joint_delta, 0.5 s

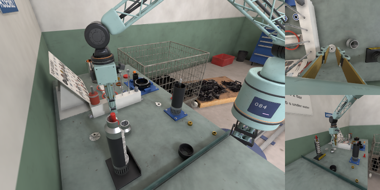R joints 39 58 64 0 60 -7, 802 -617 85, -2 2 -100, 53 85 1, 31. Torso joints 144. Base. Camera 1116 -163 508, -64 -53 -55, -63 78 -1

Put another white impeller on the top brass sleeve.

R500510501499475500500 B500500500
